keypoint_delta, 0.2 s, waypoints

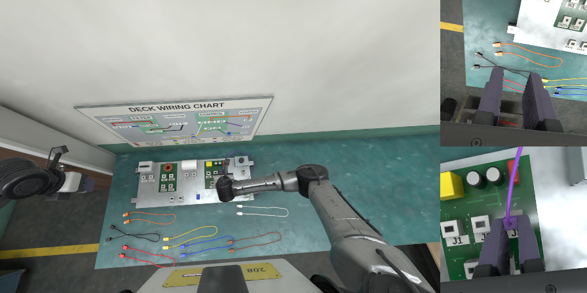R 16 787 144, -3 85 53, 100 0 6, 13. L -458 513 55, 0 100 0, 100 0 7, 24. Base. Head -4 69. Camera 851, 0 93 36, 100 0 0

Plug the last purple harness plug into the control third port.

R500506500513500502488500500 L500500500 B500500500
